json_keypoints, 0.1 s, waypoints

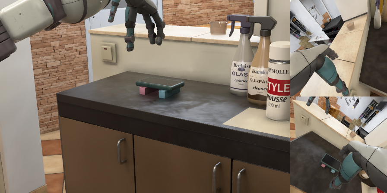R 758 -222 1166, 1 0 -100, 70 72 0, 106, tips 21 -6 153, 30 121 155, 6 121 154. L 758 232 1196, 0 0 -100, -100 0 0, 119, tips 22 14 152, 30 -130 154, 6 -130 154. Camera 593 -1562 1385, 12 95 -28, 99 -13 -4
{"right": {"points": [757.3, -221.6, 1286.4, 714.0, -266.9, 1166.1, 802.0, -176.2, 1166.7], "thumb": [21.4, -5.7, 153.2], "index": [30.0, 121.2, 154.6], "middle": [5.6, 121.1, 154.5]}, "left": {"points": [758.3, 232.3, 1316.0, 688.8, 232.3, 1196.1, 827.8, 232.4, 1196.0], "thumb": [21.5, 13.6, 151.9], "index": [29.9, -129.6, 153.6], "middle": [5.8, -130.1, 154.5]}}

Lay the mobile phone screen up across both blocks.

{"done": true}
